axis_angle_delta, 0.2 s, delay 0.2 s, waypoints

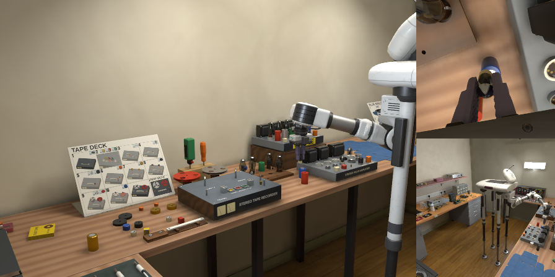R 706 15 106, 1 0 -100, -14 -99 0, 18. Base. Camera -560 1444 610, 81 -55 -21, -57 -82 -3

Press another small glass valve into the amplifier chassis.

position: -3.3 -5.1 0.4; rotation: -0.20 0.29 0.94 1.6; gripper: 0.0
base: 0.0 0.0 0.0
